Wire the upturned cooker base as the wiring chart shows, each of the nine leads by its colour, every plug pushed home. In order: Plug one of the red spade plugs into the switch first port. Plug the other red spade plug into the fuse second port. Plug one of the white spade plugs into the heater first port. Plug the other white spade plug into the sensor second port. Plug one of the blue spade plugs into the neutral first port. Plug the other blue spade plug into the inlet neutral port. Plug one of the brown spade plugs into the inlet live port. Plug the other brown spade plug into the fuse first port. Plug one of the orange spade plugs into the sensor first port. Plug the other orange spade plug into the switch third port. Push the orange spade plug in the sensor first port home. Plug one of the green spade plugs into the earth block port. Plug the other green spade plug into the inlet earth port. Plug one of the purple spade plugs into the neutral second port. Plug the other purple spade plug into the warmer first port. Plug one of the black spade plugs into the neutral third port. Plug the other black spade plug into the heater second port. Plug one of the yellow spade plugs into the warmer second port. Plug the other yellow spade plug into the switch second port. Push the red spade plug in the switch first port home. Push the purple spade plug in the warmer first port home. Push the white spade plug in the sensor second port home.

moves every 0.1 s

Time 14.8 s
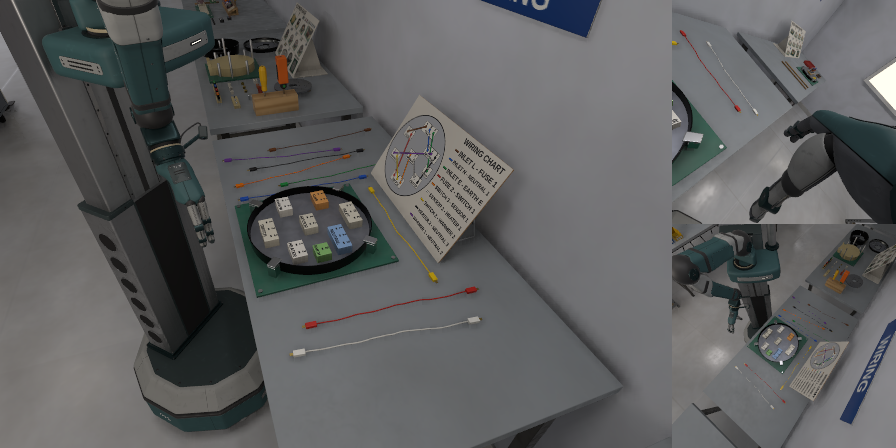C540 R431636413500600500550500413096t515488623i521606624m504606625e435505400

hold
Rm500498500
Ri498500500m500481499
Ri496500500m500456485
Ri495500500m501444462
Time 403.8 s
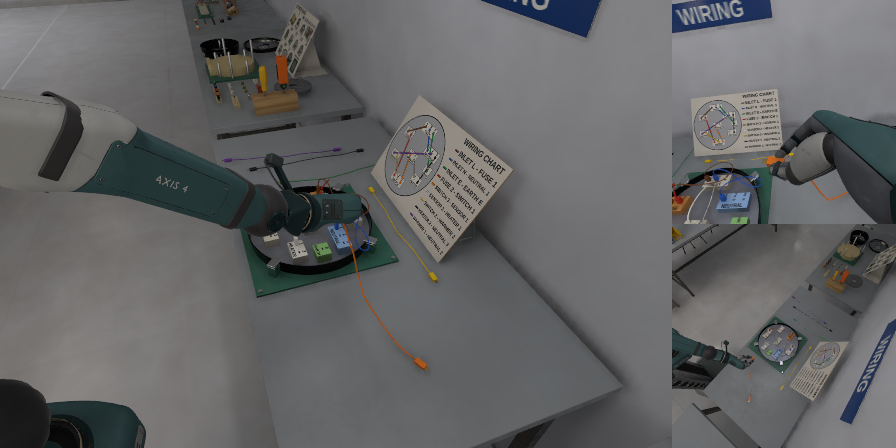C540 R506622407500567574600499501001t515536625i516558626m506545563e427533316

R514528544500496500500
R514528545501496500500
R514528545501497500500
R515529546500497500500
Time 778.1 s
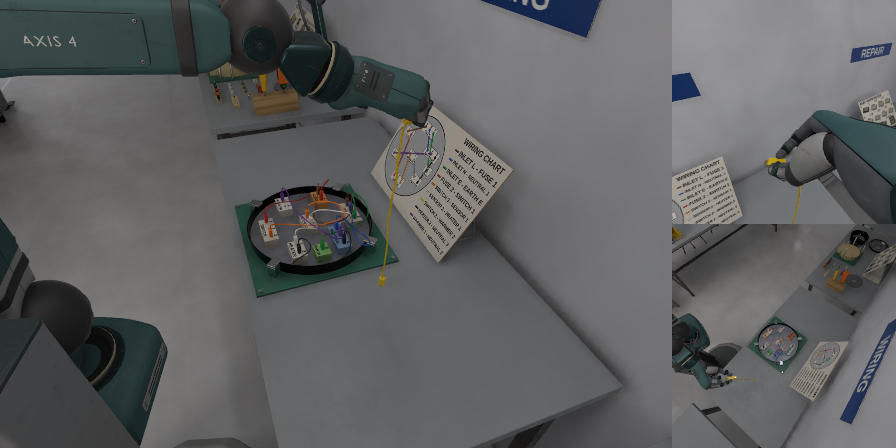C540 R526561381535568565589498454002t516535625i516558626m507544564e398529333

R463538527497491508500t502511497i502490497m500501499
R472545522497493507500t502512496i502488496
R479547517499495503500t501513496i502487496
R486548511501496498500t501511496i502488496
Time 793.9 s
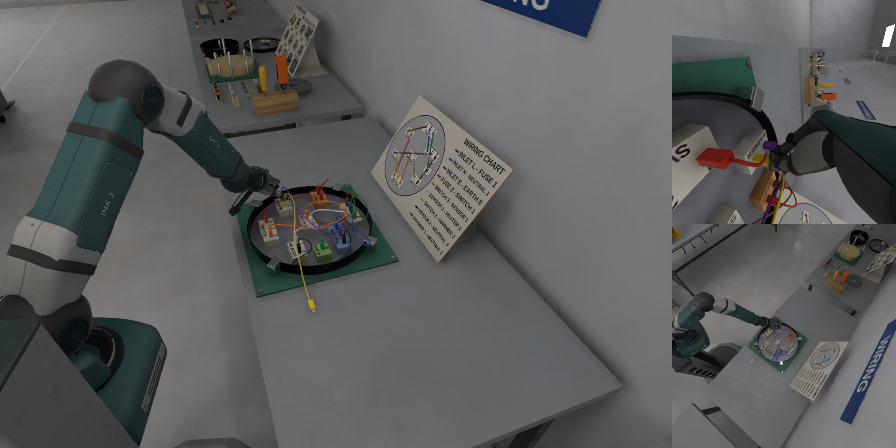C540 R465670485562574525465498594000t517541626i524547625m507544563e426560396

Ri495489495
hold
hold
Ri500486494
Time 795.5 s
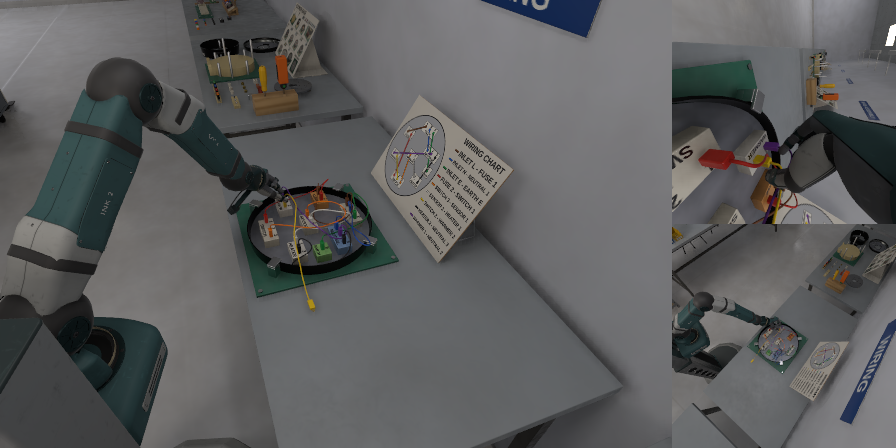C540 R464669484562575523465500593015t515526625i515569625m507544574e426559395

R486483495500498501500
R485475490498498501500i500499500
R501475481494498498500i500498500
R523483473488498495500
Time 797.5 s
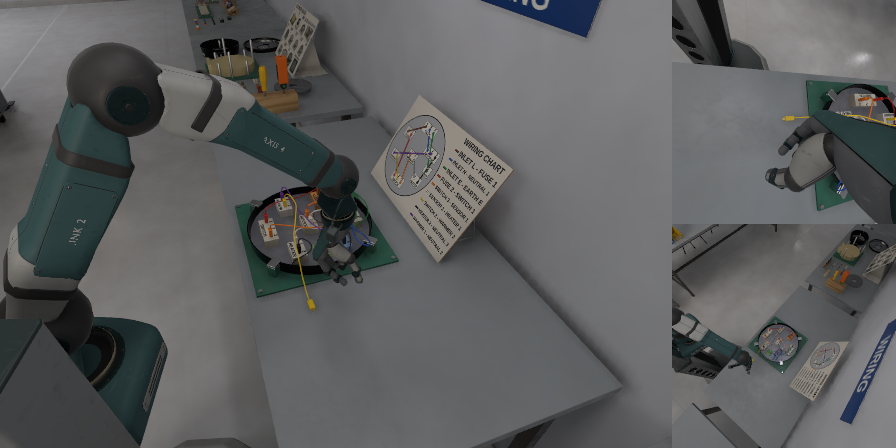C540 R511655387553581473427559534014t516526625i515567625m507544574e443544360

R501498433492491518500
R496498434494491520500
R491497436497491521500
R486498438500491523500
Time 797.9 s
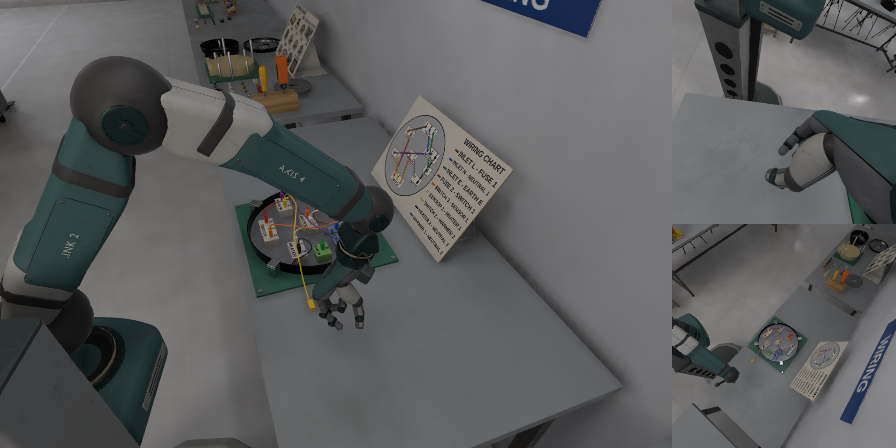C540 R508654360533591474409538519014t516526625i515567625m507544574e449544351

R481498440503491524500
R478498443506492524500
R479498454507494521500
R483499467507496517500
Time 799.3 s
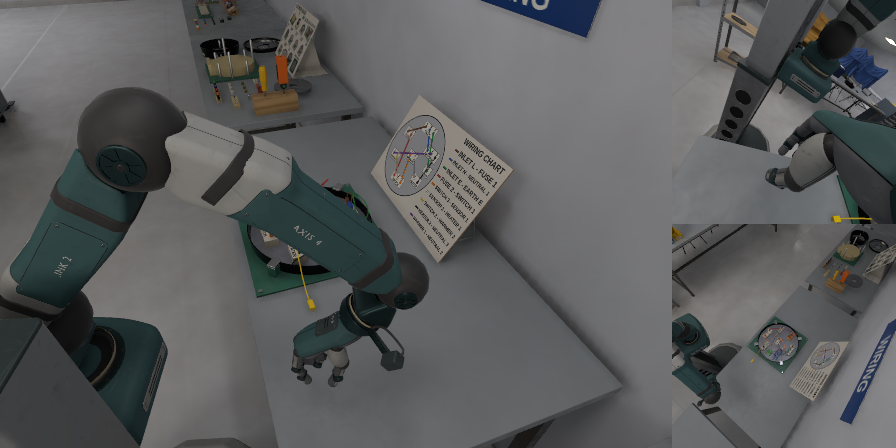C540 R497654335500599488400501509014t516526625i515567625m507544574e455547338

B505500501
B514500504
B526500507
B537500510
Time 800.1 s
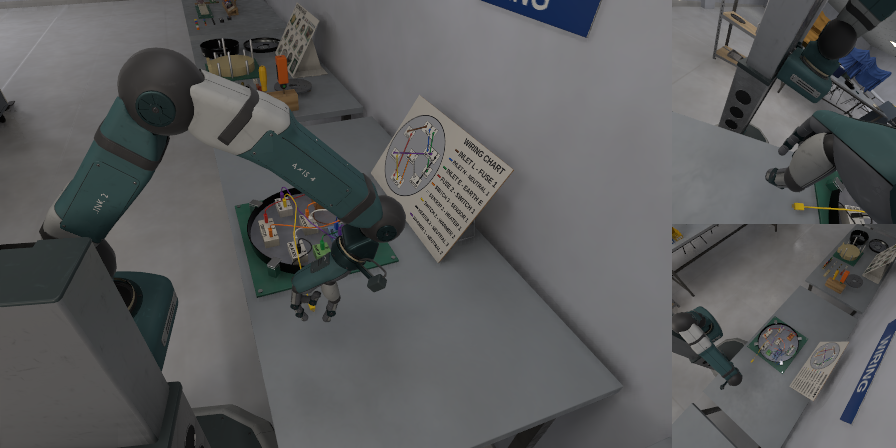C540 R493654371501599488400501504014t516526625i515567625m507544574e452547367

B570501519
B571501519
B569501518
B565501517
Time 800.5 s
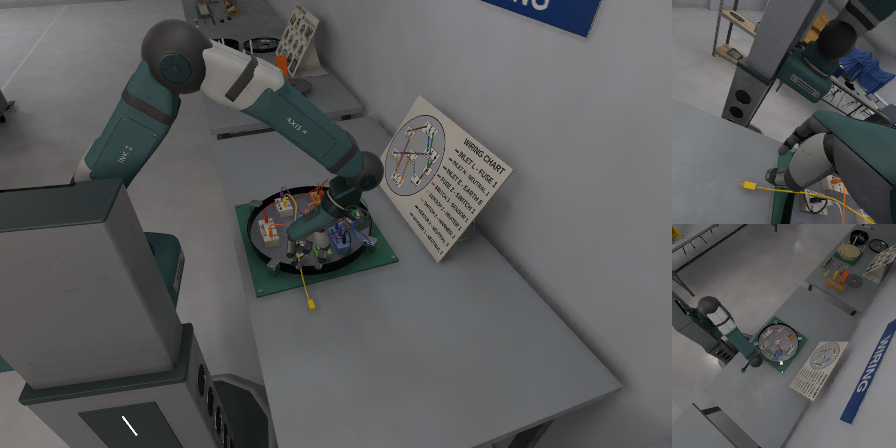C540 R488654404501599488400501498014t516526625i515567625m507544574e447547399

B560501516
B553501514
B545501512
B535500509
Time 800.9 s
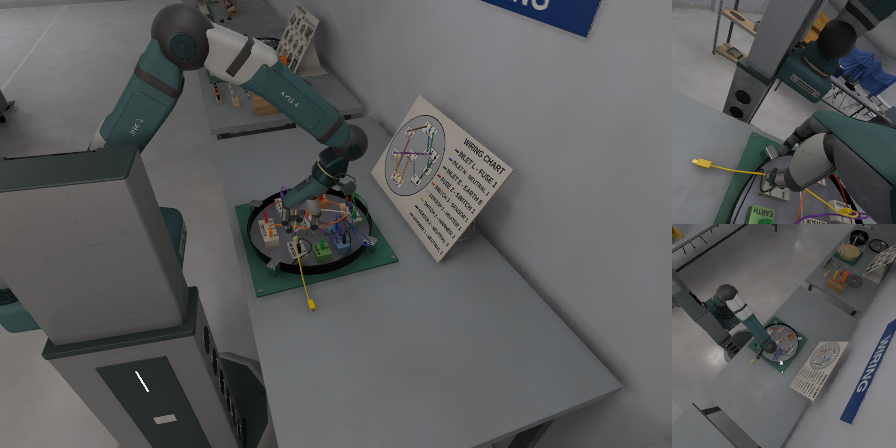C540 R483654429502599488400501494014t516526625i515567625m507544574e442547423

B524500505
B512500503
B503500495
B499500478
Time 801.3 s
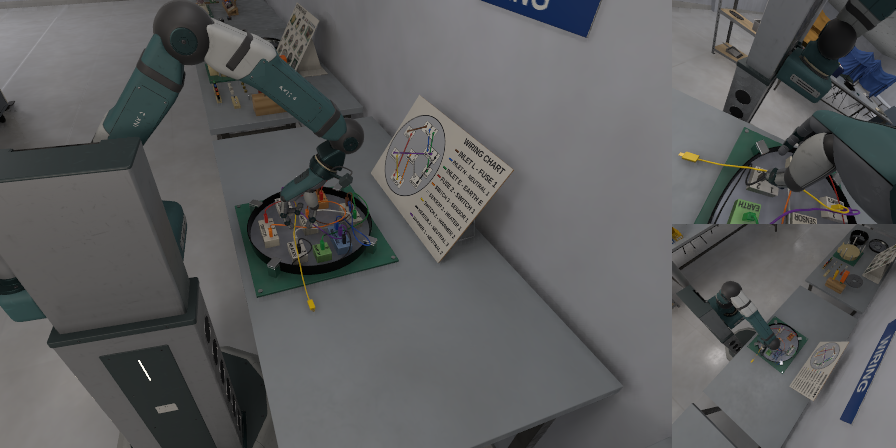C540 R482654432502599488400501495014t516526625i515567625m507544574e441547430

B499500458
B500500444
R500500499 B500500439
B500500443
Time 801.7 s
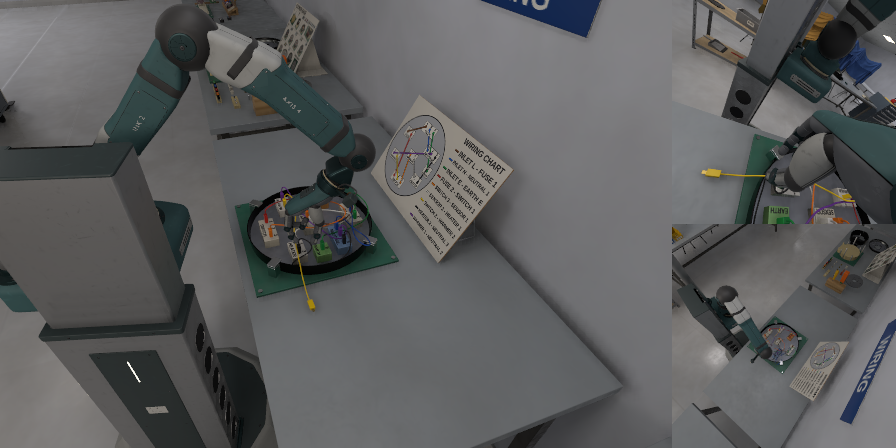C540 R485654418500599488401501510014t516526625i515567625m507544574e444547422

B500500455
B500500473
R500500501
R500500501
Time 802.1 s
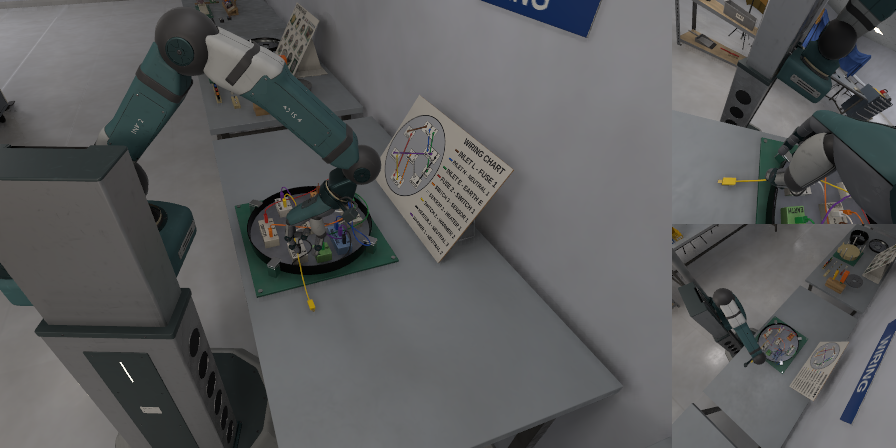C540 R486654411499599488401501517014t516526625i515567625m507544574e446547417

hold
R500500501
hold
hold
hold
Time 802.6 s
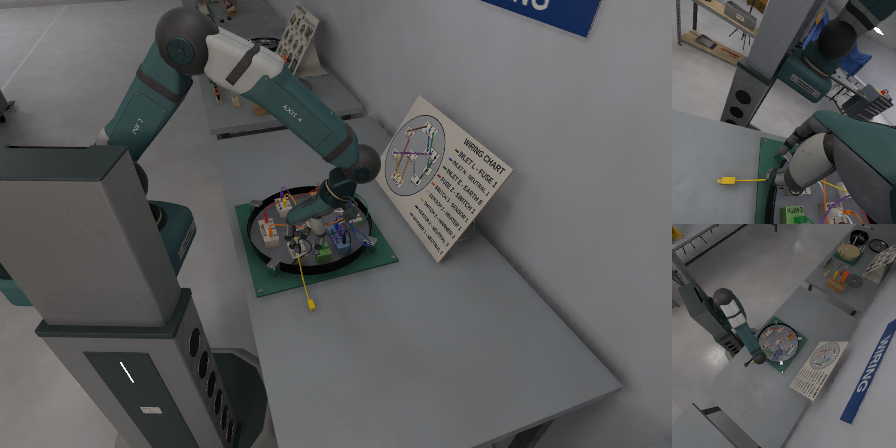C540 R486654412499599488401501517014t516526625i515567625m507544574e446547418

R502510495500502500500
R503522489500503500500
R505536483500505501500
R506544481500506501500
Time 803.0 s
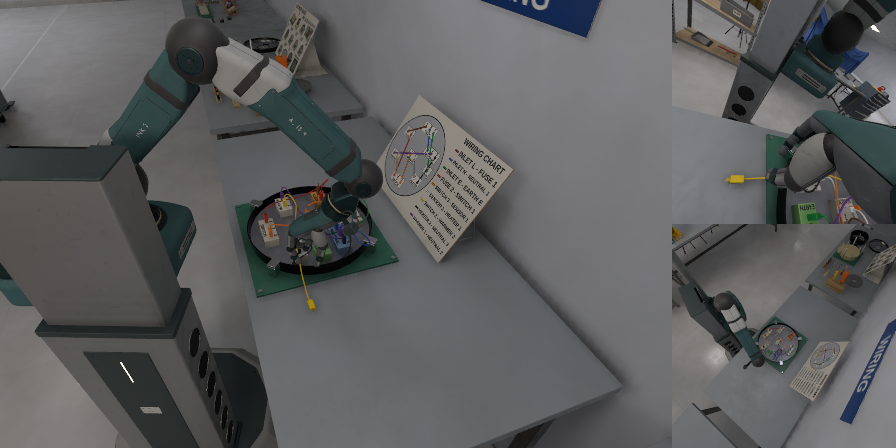C540 R487662408498599488402500521014t516526625i515567625m507544574e451552415

R505545485500505500500
R502539491
R500529497500501499500
R500520499
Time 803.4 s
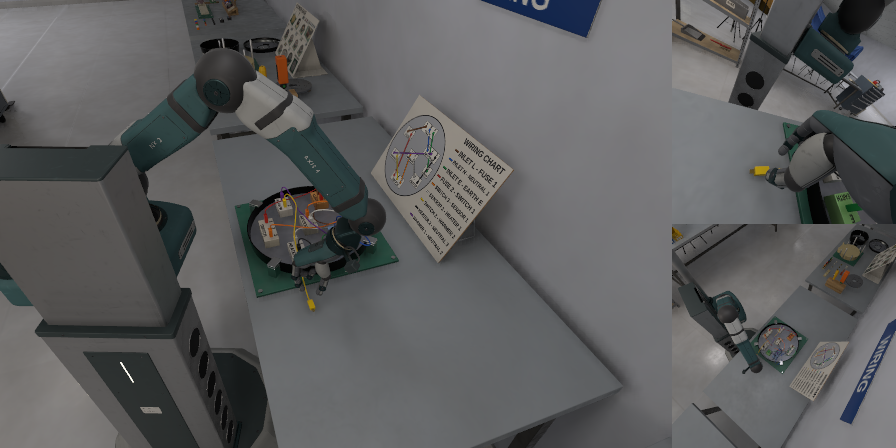C540 R489678403497599489403500525014t516526625i515567625m507544574e459561412

R500510500
R500503500500500500500
hold
hold
hold
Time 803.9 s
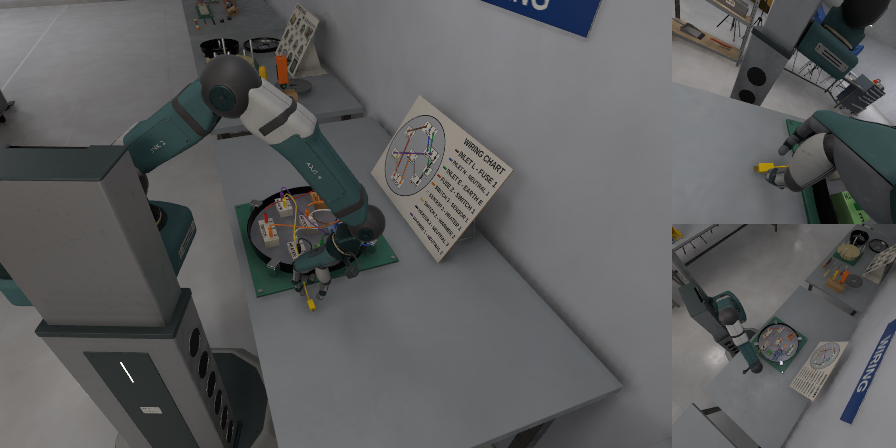C540 R489681403497599488403500525014t516526625i515567625m507544574e461563412

R500509499500501500500
R500517497
R500519497500501500500
R500515498
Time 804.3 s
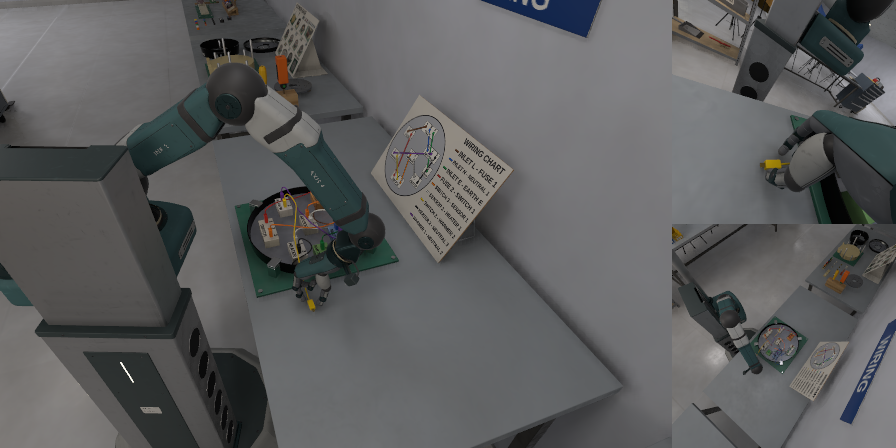C540 R489686402496599488404499526014t516526625i515567625m507544574e463566411

R500509500
hold
hold
R500502500500500500500t499505500i500495500
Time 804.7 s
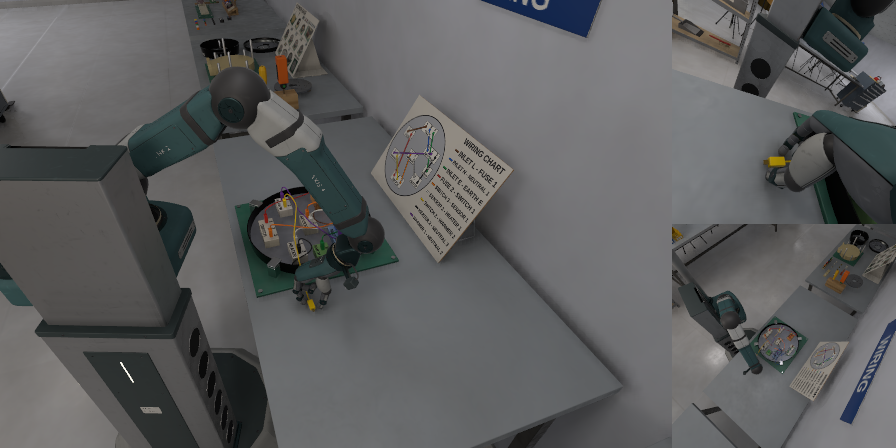C540 R489688402497599488404500527014t516527625i515567625m507544574e464567411

hold
Rt499505500i500495500
Rt499507499i500494500
hold
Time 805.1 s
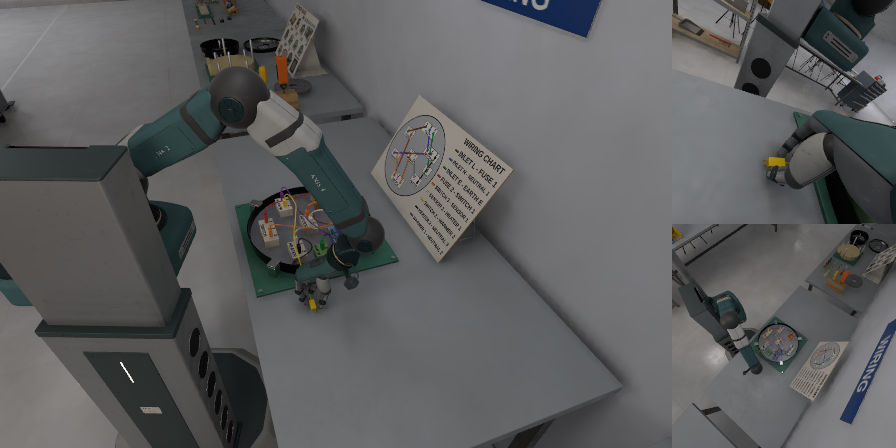C540 R489688402498599488404501527007t515531625i515561626m507544574e464567411

Rt500507499i501494500
Rt500501500i500497500
Rt501504499i501495498
Rt501508497i502491496m500500497
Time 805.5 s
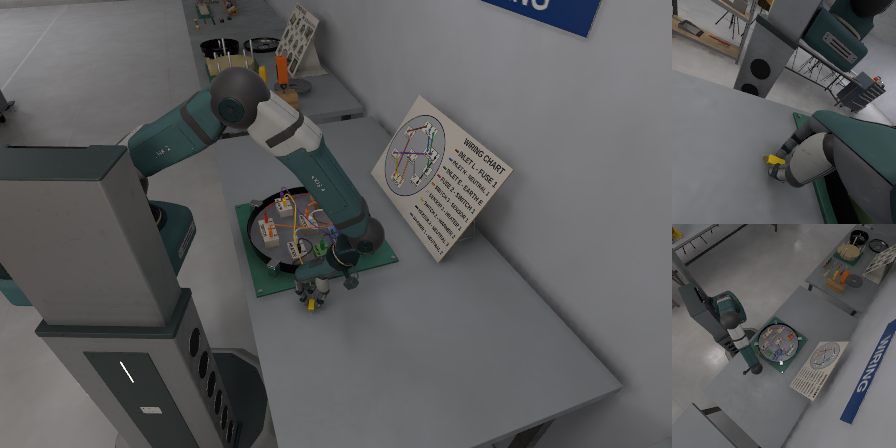C540 R489688402497599488404500527002t515534624i516558625m507544574e464567411

Rt501511496i502488495
Rm500500497
Ri501490497m500500497
Rm500500497
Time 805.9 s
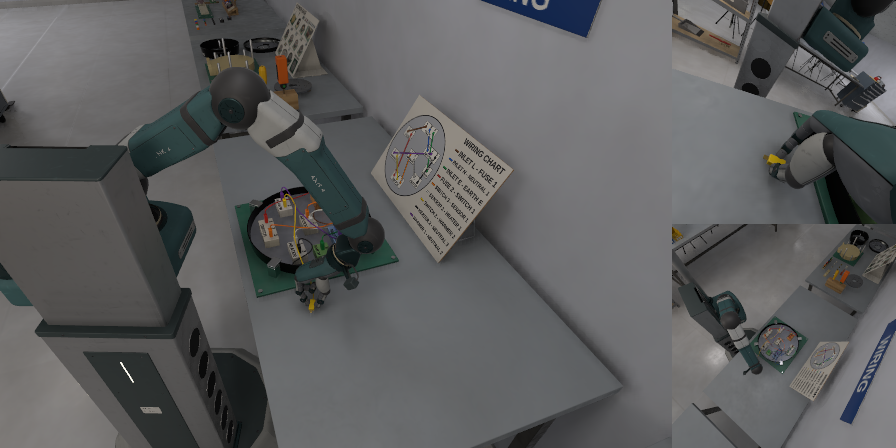C540 R489688402497599488404500527001t515534624i516557625m507544570e464567411

Rm500500497
hold
Rm500500497
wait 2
Rm500500497
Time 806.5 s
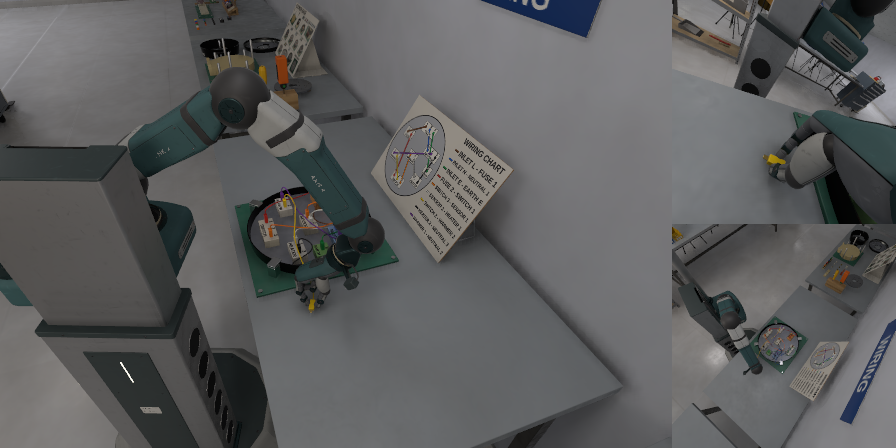C540 R489688402497599488404500527002t515534624i516557625m507544566e464567411

hold
hold
hold
hold
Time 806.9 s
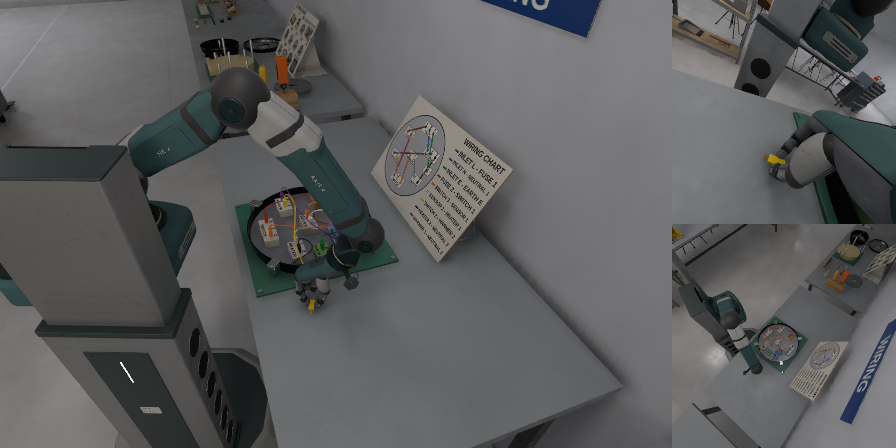C540 R489688402497599488404500527002t515534624i516557625m507544563e464567411

hold
hold
hold
hold
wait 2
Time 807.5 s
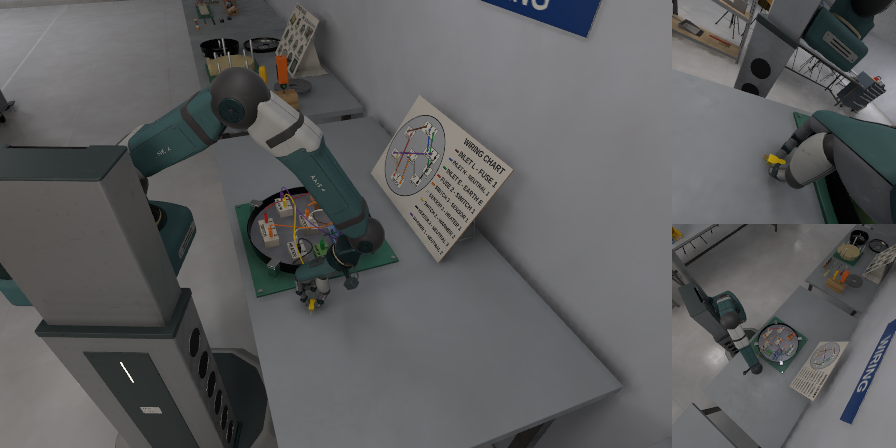C540 R489688402497599488404500527002t515534624i516557625m507544563e464567411

R500501501496504501500
R501501501493509503500t501508498i501494498m500501499
R502502502488514505500t501506498i501495498
R502503502484518507500t502505499
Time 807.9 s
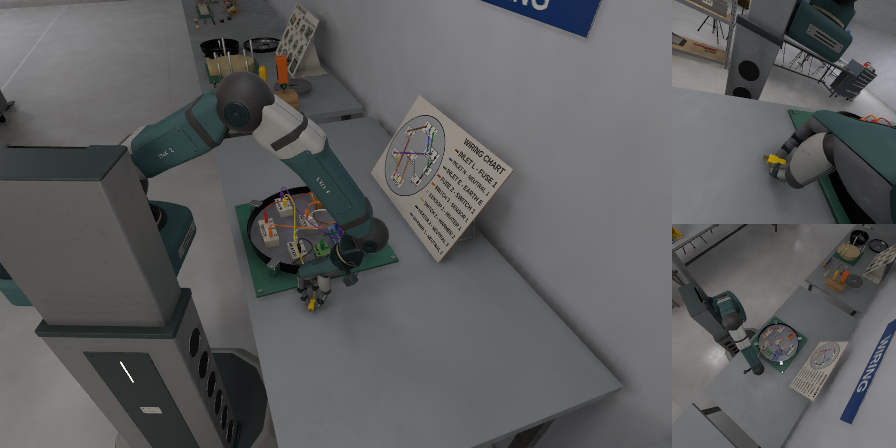C540 R489688402490597477408500540002t515534624i516558625m507545563e465569411

R502504503482519509500i501495498m500500501
R502504503482519511500t502504500
R502505502482518513500t501503500i500495499m500499502
R502506501482517514500
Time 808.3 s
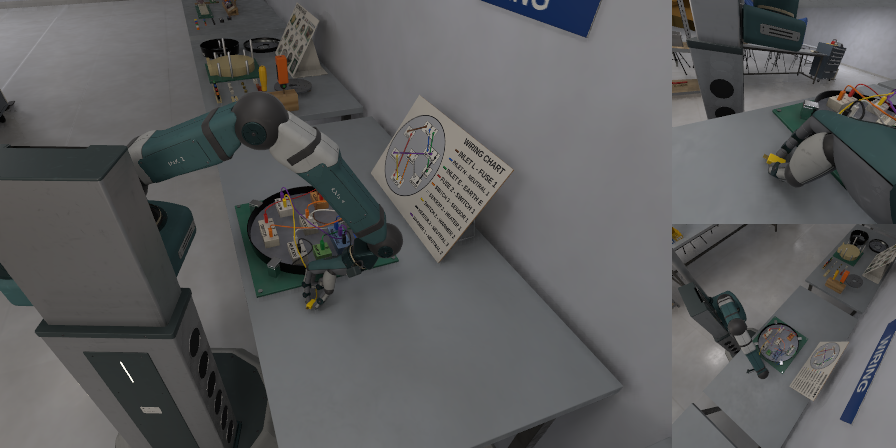C540 R489688403467585459422500562002t517535624i516559625m507544564e470578413

R502506500482516516500m499499502
R502507500482514517500t499503499
R502507501482513519500i501496499
R502507501483511519500m500500501
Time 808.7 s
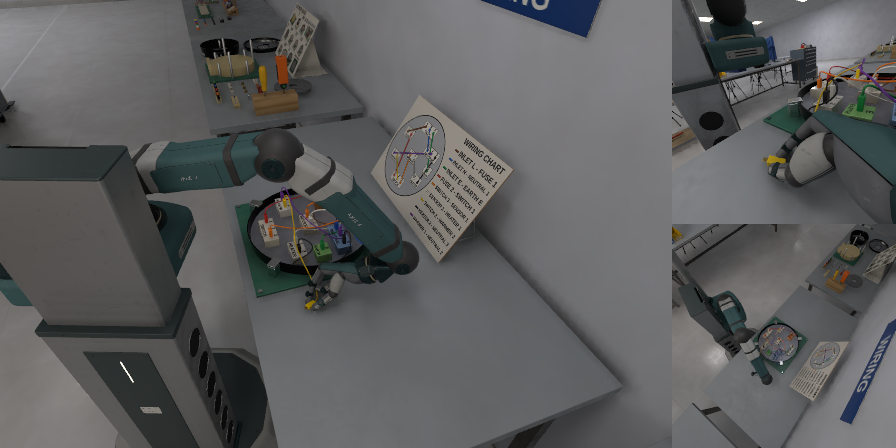C540 R490689403439561449436499576002t517534624i516558625m506544566e476595413

R502507501486508516500
R501505501490505512500
R500504501494502506500
R499503500498501502500
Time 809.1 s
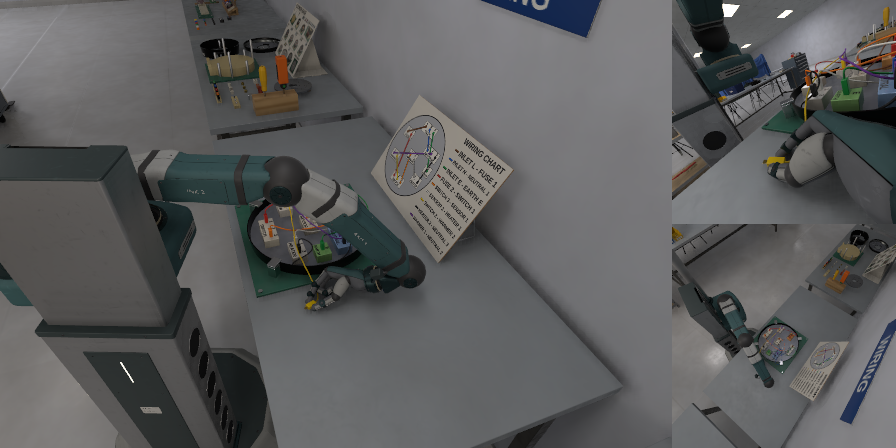C540 R490689403429545447440500580002t517534624i517558625m506544566e478610413

R499502500
hold
Ri500495499m500500501
hold
hold
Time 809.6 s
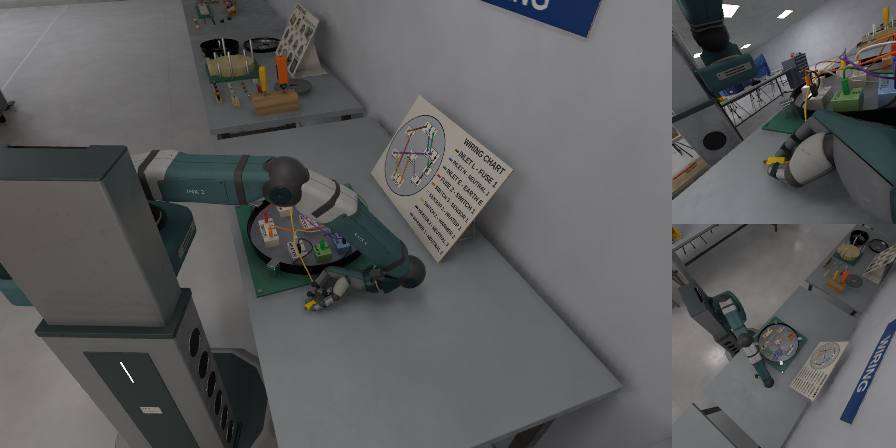C540 R490689403429545447440500580002t517534624i516558626m506544567e478610413

Rt499505499
Rt499506499i501494498
R500501500t499511497i501489496
R500500500t500515495i502485494m500501498
R500493500
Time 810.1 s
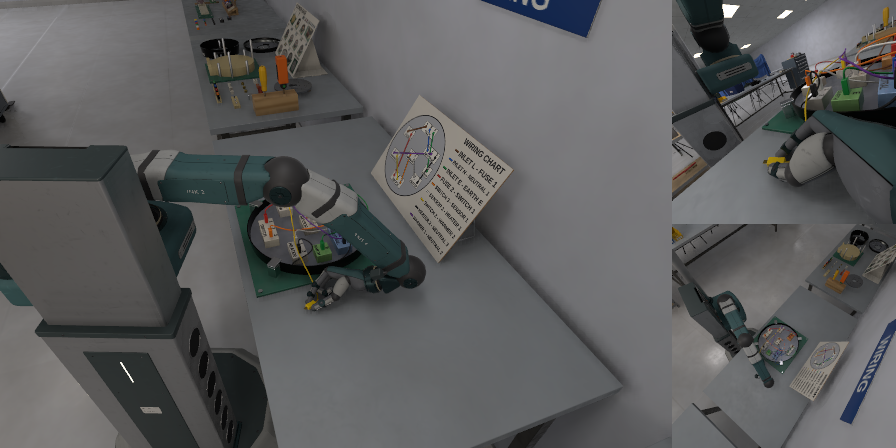C540 R490689403429546447440500580001t517534624i516557625m506544567e478610413

R500485501m500500497
R500472503500499499500m500500498
R500462505500499498500t500512496i502488495m500501498
R500455508499498497500t500508498i501492498
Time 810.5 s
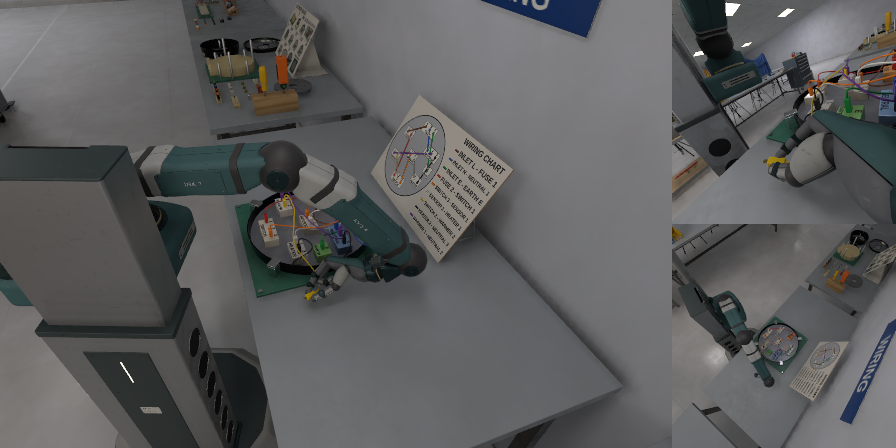C540 R490679404430547446439501580001t516535624i516557625m506545564e477600414

R499454513499497497500t500509497i501491497
R495460522500494498500t500511497i501489497
R490470532500491499500t500512496i502487495
R487479540500488497500t501514496i503486495
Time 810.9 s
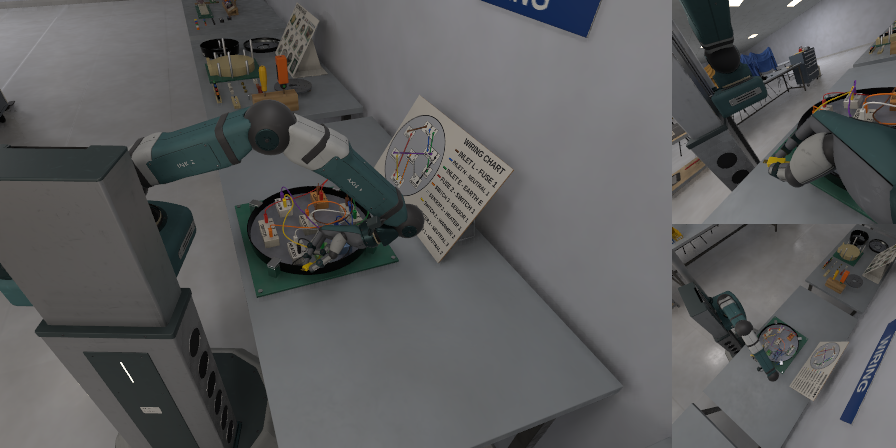C540 R488663413437549440433504574002t516535624i516557626m506545563e473583421

R485485544500486495500t501512496i502487495
R484490544500487491500t501514495i502487495
R486494541499489486500t501515495i502486495
R493495536498494477500
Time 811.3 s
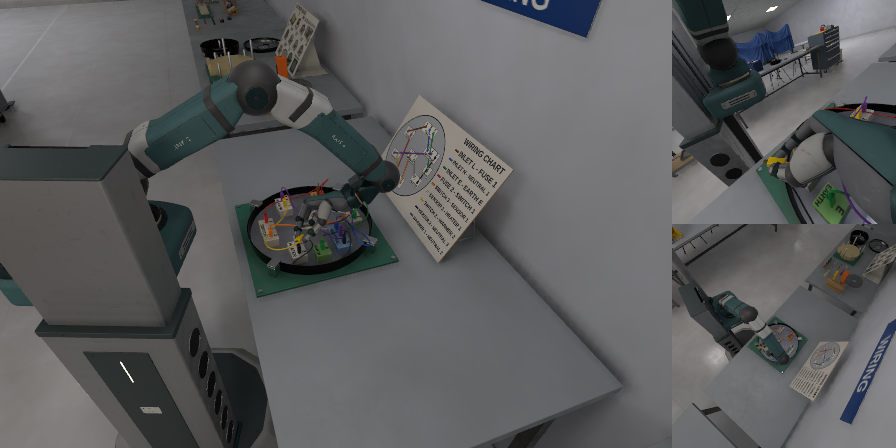C540 R483659431456555429421514560002t516535624i516557625m506545563e464570436

R501494533498500469500
R509493532499505463500
R514493534502507462500
R518494538505509462500
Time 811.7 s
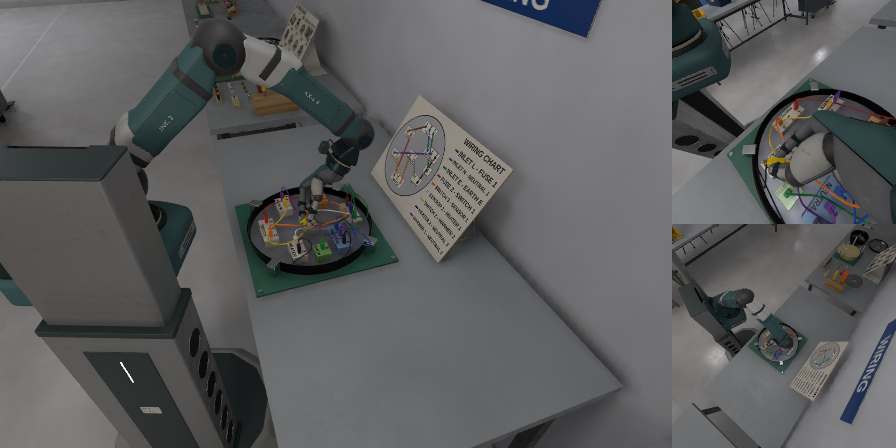C540 R486657446483568429440550562002t516535624i516557626m506545563e449554441

R520495541509510462500
R521496545512511463500
R522496547515511465500
R521496551519511467500
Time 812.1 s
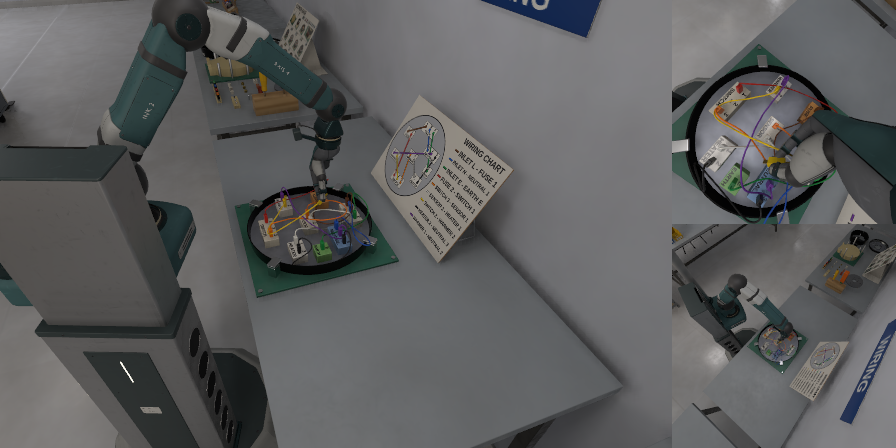C540 R495656465512579440480561577002t515535624i516557626m506545563e436544441

R519497554522511468500
R514497557525510470500
R510497559528509473500
R504498559530508475500
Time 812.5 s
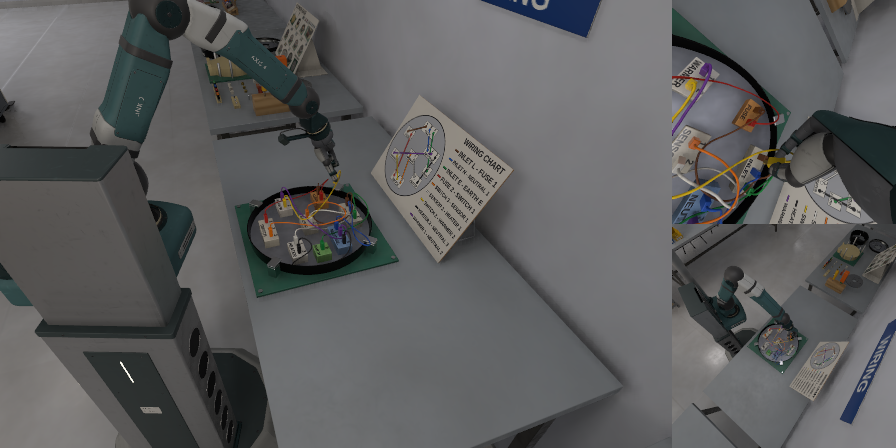C540 R503654488539585464514533593002t515535624i517557626m506545563e428540442

R499499556531507478500
R495499545527504483500
R493500531521502489500
R495501517512501494500
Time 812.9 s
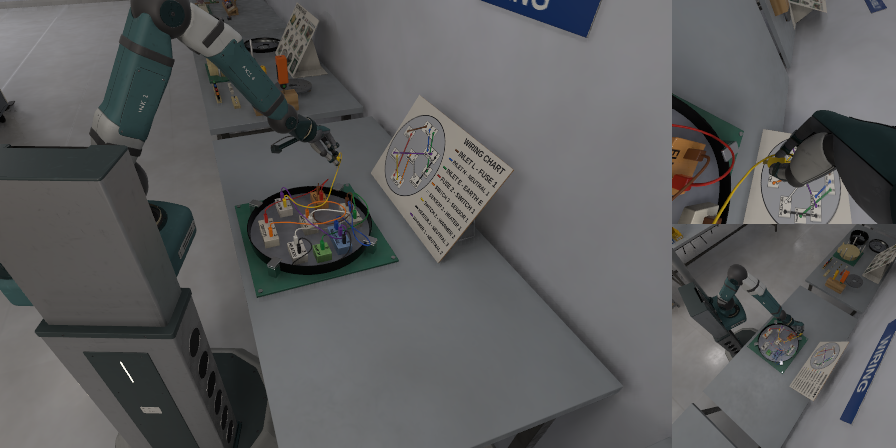C540 R503653507558581492524493597002t515535624i517557626m506545563e427542447

hold
Rt501512496i501487495
Rt501508498i501491497
Rt501507499i501493498
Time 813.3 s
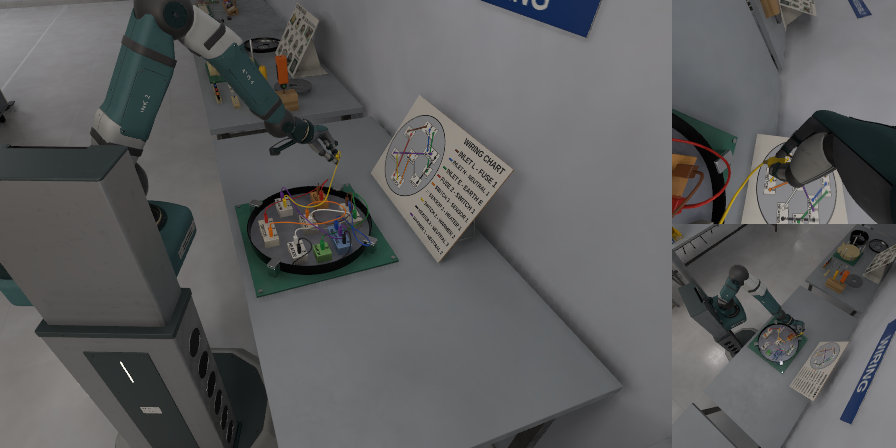C540 R503654509559580495524488596002t515535624i516557626m506545563e427542448

Rt501507498m500499501
B498500501
Rt501508498i501492498 B491500503
B481500508
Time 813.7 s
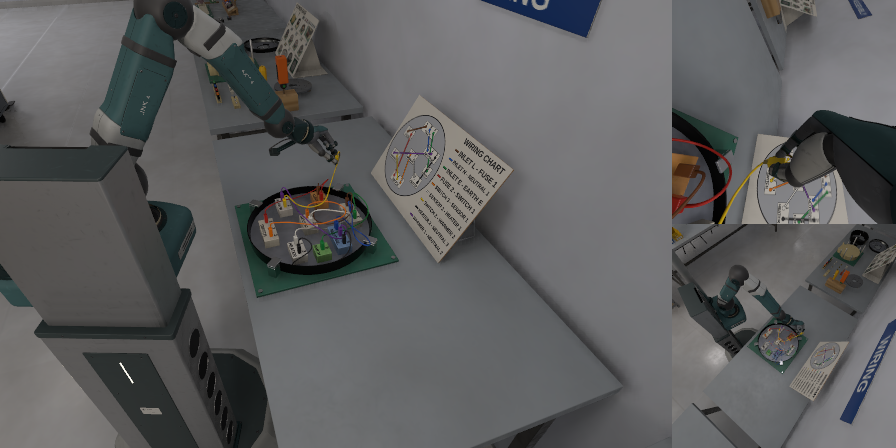C540 R502654509559580495524488596002t515534624i516558626m506544564e427542447

B470500512
B460499516
B452499520
R499499499 B444499522
